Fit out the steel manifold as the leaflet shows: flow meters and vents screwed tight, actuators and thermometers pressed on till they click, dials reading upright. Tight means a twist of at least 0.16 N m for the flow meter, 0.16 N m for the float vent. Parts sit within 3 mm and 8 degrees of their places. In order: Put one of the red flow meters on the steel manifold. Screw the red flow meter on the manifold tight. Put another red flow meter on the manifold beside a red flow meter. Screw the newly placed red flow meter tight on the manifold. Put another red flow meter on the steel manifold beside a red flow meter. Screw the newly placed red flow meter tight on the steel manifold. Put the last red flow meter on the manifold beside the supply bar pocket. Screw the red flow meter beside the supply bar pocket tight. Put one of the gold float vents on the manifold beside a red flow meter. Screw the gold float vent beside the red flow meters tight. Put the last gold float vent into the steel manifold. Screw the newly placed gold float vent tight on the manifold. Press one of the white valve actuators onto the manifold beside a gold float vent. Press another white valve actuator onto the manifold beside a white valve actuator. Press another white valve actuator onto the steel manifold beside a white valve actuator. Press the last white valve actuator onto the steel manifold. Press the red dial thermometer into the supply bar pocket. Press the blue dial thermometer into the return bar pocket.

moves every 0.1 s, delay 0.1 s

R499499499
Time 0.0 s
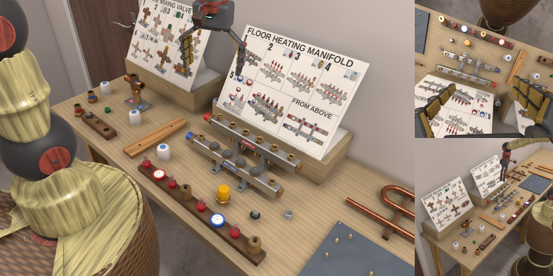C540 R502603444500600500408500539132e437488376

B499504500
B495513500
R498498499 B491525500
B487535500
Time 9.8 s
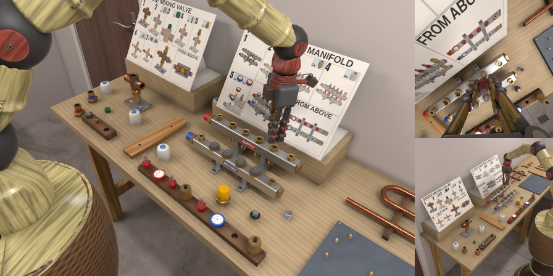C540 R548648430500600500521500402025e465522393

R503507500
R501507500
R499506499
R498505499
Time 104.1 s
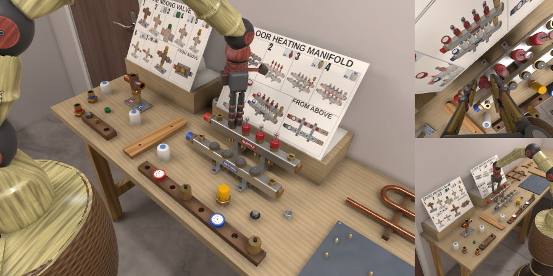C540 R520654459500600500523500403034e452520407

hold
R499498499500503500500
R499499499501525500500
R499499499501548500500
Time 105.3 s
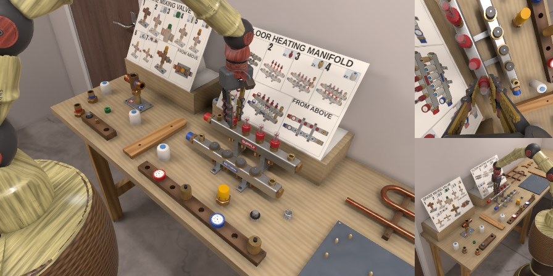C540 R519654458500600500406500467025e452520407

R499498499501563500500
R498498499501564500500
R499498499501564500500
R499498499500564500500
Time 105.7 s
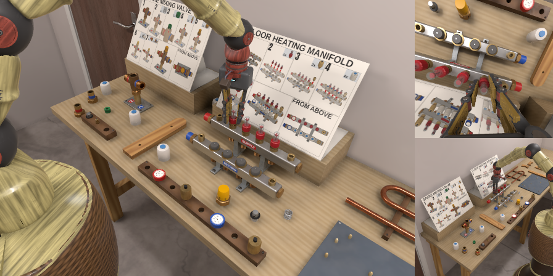C540 R519654458500600500415500553025e452520407

R499498499500564500500
R499498499501564500500
R499498499501563500500
R499498500501563500500
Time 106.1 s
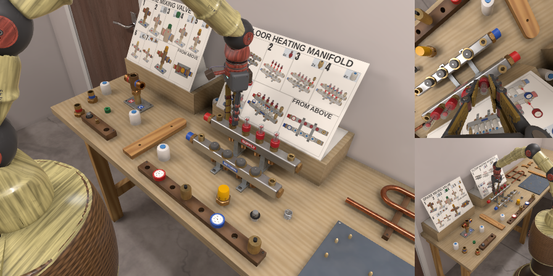C540 R519654458500600500488500599025e452520407

R499498499501564500500
R499498499501564500500
R499498499501564500500
R499498499501564499500
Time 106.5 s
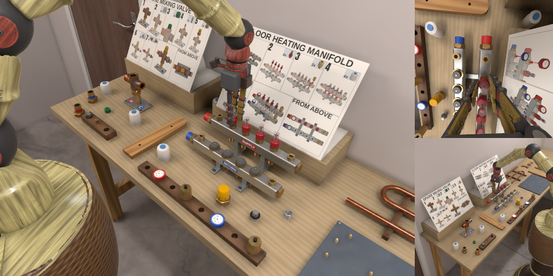C540 R519654458500600500569500572025e452520407

R499498499500564499500
R499498499500563500500
R499498499500563499500
R499498499500560499510
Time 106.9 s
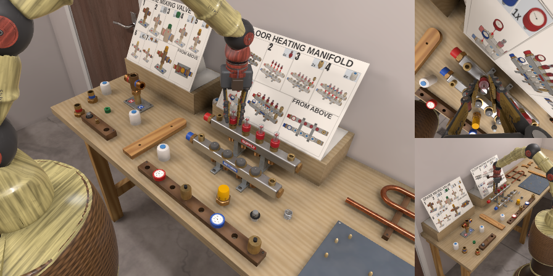C540 R519654459499600500600501492025e452521407

R499498499500542500508
R499498499500521500500
Re504497505
hold
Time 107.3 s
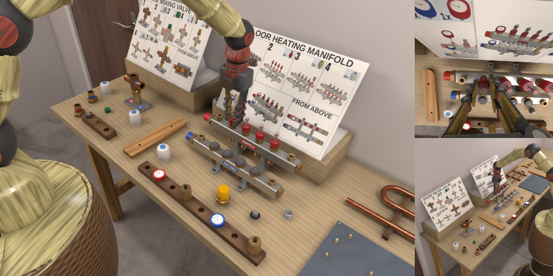C540 R519654459500600500577500436025e452521407

hold
hold
hold
hold
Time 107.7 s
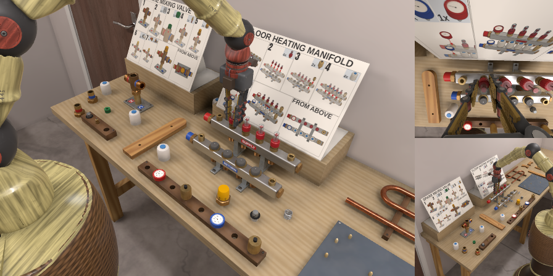C540 R519654458500600500577500436029e453520407

hold
hold
hold
R498498500
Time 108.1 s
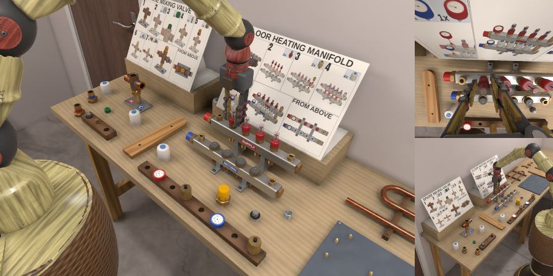C540 R519654458500600500577500436033e453520407

R497498500
hold
hold
hold
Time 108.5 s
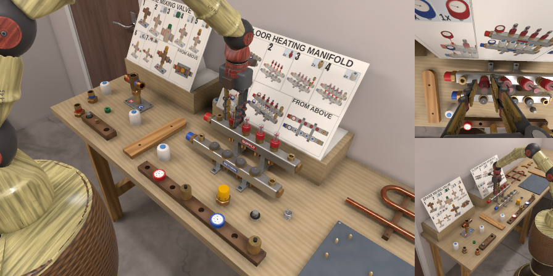C540 R519654459500600500577500436033e453520408

R499498499500476499500
R499498499500451499500
R498498500500437500500
R498498500500436500500
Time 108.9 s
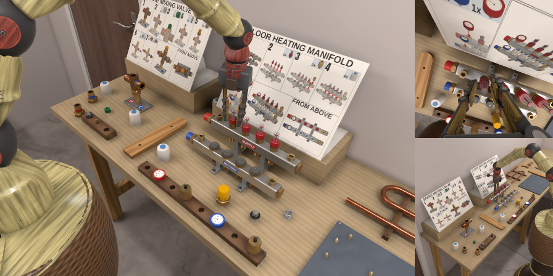C540 R519654459500600500596500474033e452520408

R498498499500436500500
R499498499500437500500
R499498499500437500500
R499498499500436499500
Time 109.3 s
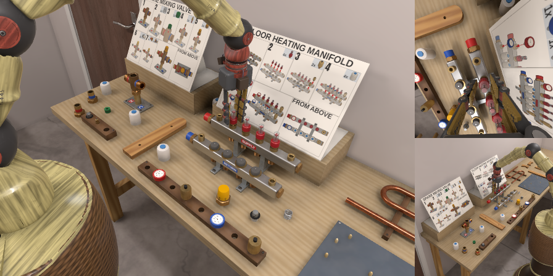C540 R519654459500600500574500567033e452520407

R498498499500436499500
R498498499499436500500
R498498500499437500500
R499499500500437500500
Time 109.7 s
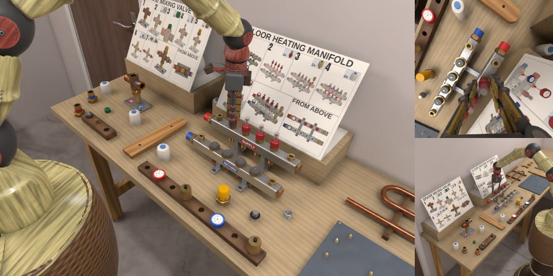C540 R519654459500600500505500600033e452520407

R499498500500436500500
R499498499500436499500
R499498499500436499500
R498498499500437500500
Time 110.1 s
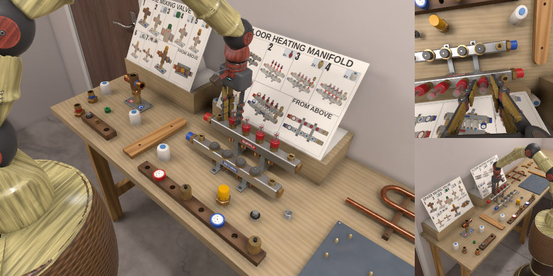C540 R519654459500600500426500567033e452520408

R499498499500437500500
R499498500500437500500
R499498499500436499500
R498498500500436499500
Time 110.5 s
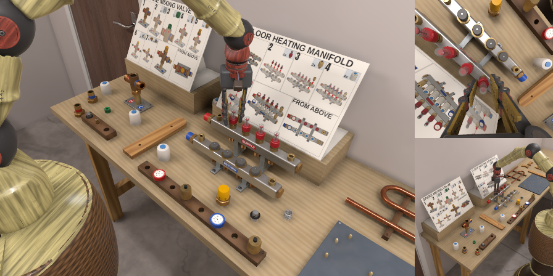C540 R519654459500600500401500485033e452520407

R498498499500436499500
R498498499500437500500
R499498499500437500500
R499498500500436499500
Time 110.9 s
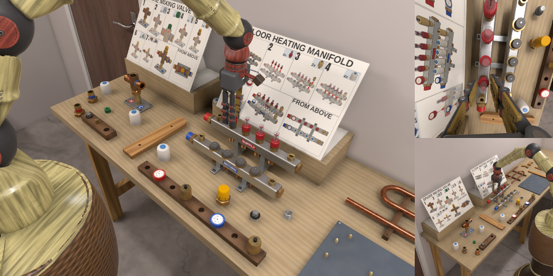C540 R519654459500600500449500414033e452520407

R499498500500436499500
R498498499500440499467
R498498499500459500500
R499498499500480500500
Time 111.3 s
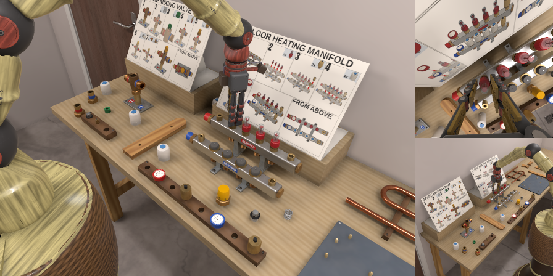C540 R519654459500600500535500407033e452520407

R499498499500494500500
R499499499500502500500
R498499499500524500500
R498498500500548500500
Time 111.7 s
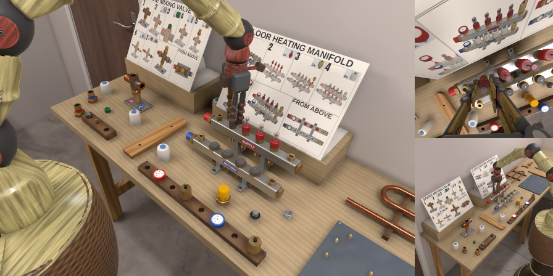C540 R519654458500600500537500407026e452520407

R498498500500561500500
R498498500500564500500
R498498500500564500500
R498498500500564500500
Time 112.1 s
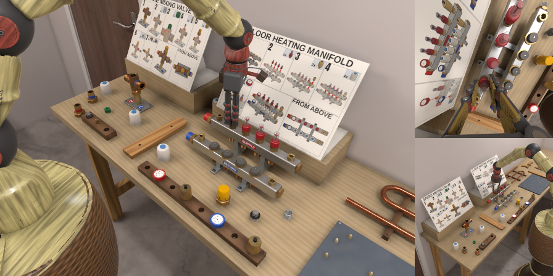C540 R519654459500600500456500410025e452520407

R498498499500563500500
R498498499501564500500
R498498499501564500500
R497498499501564500500
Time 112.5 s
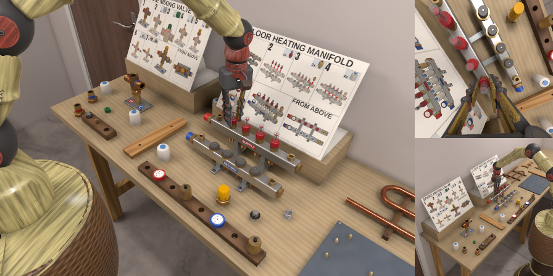C540 R519654459500600500402500478025e452520407

R497498499501563500500
R497498499501564500500
R497498499501564500500
R497498499501564501500
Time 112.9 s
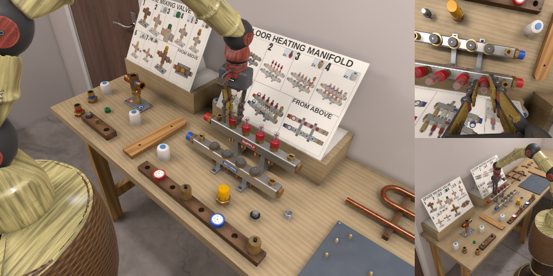C540 R520654459501600500422500562025e452520407

R497498500501564501500
R496498500501564501500
R496498500501563501500
R496498500501563501500
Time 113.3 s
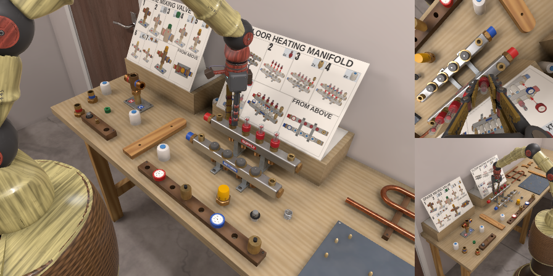C540 R520654458501600500510500600025e452520407

R496498500501564500500
R497498500501564500500
R497498501501564500500
R497498501502564500500
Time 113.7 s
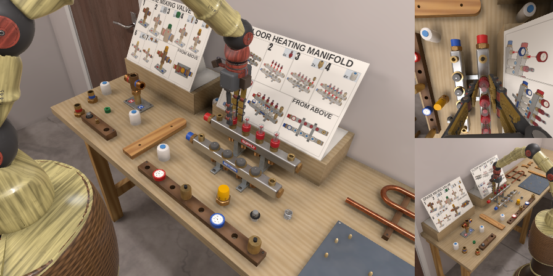C540 R519654458500600499577500564025e452520408

R497498501502563500500
R497498501502563500500
R497498501501564500500
R498498501501561500510
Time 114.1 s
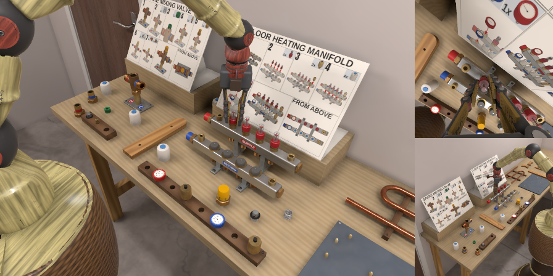C540 R519654458500600500598500481025e452520408

R498498501501542500508
R498498501501520499500
R498498501500506499500
R498498499500501500500
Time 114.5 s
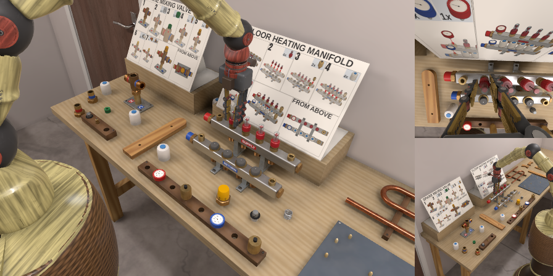C540 R519654459500600500577500436034e452520408

hold
hold
R499498499
hold
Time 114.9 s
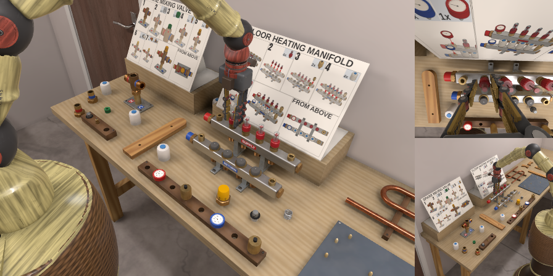C540 R519654459500600500577500436033e452520407

hold
R499498500500476500500
R499498499500453500500
R499498499500440499500
R498498499500439499500
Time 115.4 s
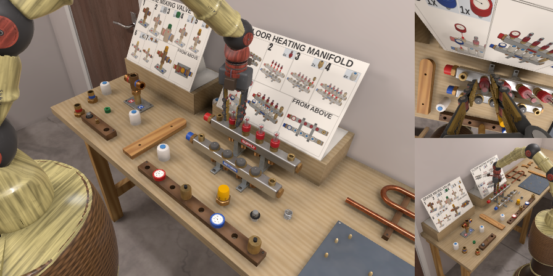C540 R519654459500600500593500462033e452521408

R498498499500439500500
R498498499500439500500
R499498500500439500500
R499498500500438500500
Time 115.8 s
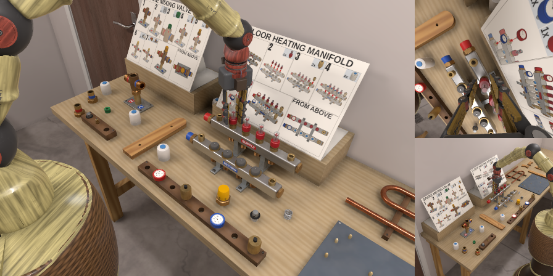C540 R519654459500600500589500545033e452520407

R499498499500439500500
R499498499500442499467
R499498499500460499500
R498498499500480500500
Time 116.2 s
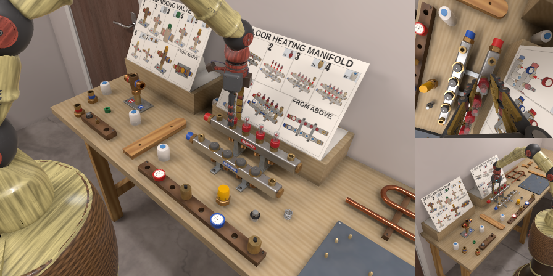C540 R519654459500600501518499598033e452520407

hold
R499498500500503500500
R499498500500524500500
R499498500500547500500
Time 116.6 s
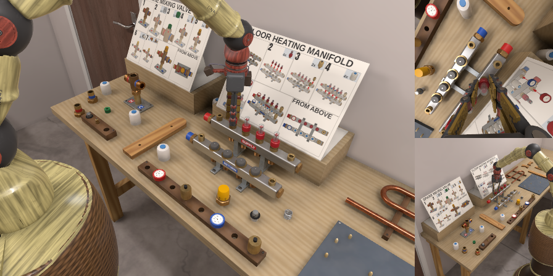C540 R519654459500600500513500599026e452520407

R499498500500560500500
R499498500500562500500
R499498499500562500500
R499498499500560500500
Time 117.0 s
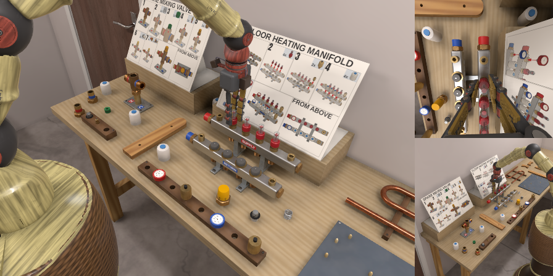C540 R519654459500600500574500567025e452521407

R498498499500550500500
R498498498500537500500
R498498498500521500500
hold
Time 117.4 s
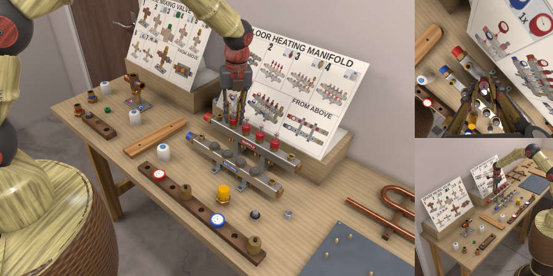C540 R519654459500600500600500504026e452520407

hold
hold
R498498499500501500510
R498498499500501500508
hold
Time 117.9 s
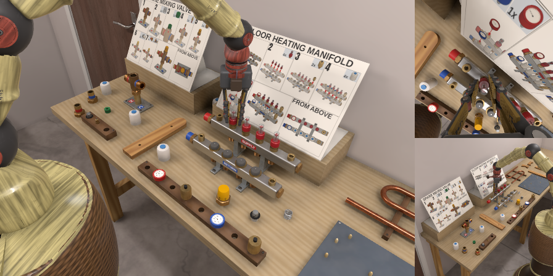C540 R519654459500600500600500497025e452520407

hold
hold
hold
hold
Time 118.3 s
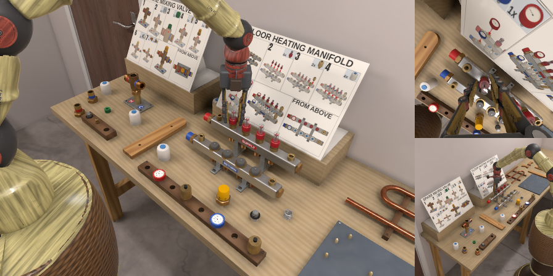C540 R519654459500600500600500497033e452521407

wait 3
R498488499
R498477499
R498461499
R495455494500500500514
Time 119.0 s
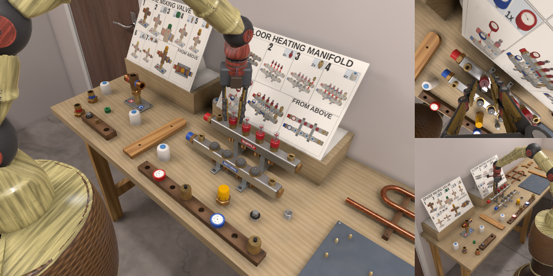C540 R519649459500600500600500497033e449517405

R485463479500499500500
R474479461500496501500
R465493447500486501500
R462498442499474500500
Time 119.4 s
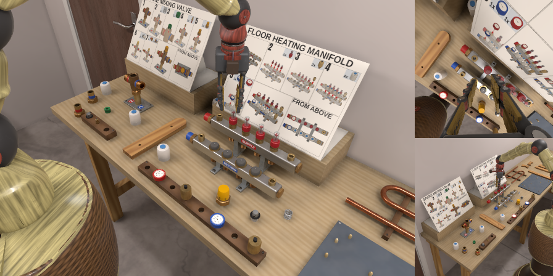C540 R514637451500600501600500499039e443509398

R461504440499464500500
R461507440499458500500
R461513441499455500500
R462519442498455500500
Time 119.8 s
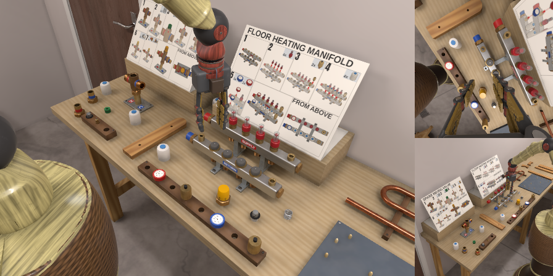C540 R499639428501600501591499542047e431500385

R465530446498455501500
R470538453498455501500
R479542467499455500500
R487539481499456500500
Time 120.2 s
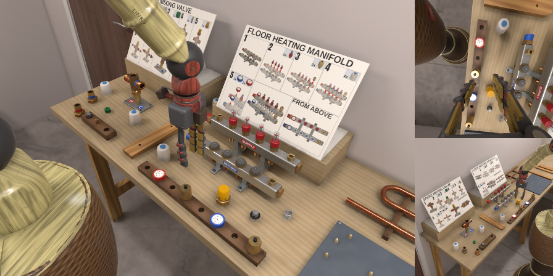C540 R485650406500600501548499588047e426499377

R494529491499464500500
R497517497499475500500
R498506499500487499500
hold
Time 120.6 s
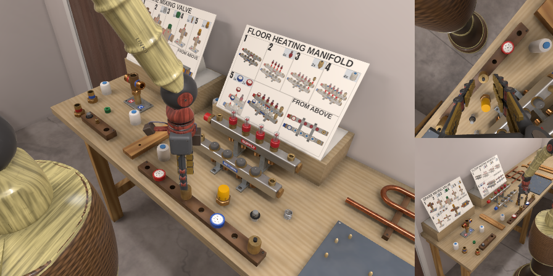C540 R482663401499600500500500600047e432504379

hold
hold
hold
hold
